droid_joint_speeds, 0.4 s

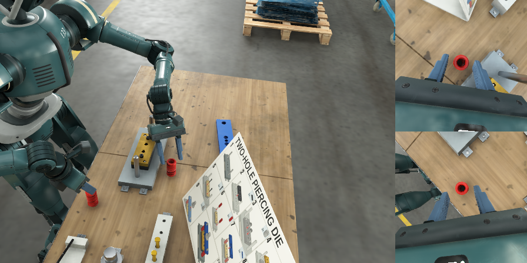R joints 71 81 -80 127 -83 62 -32, 361 -242 101, 12 44 -89, 96 -29 -1, 50. L joints 67 23 -76 94 -122 68 23, 528 -13 70, 36 -37 -86, -72 -69 0, 50. Torso joints 377. Base. Camera 876 -784 925, -24 71 -66, 93 37 6

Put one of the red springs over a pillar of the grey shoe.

[0.00, 0.00, 0.00, 0.00, 0.00, 0.00, 0.00, 0.55, -0.04, -0.03, -0.02, -0.06, -0.03, -0.05, -0.02, 0.55, 0.000, 0.000, 0.000, 0.000]
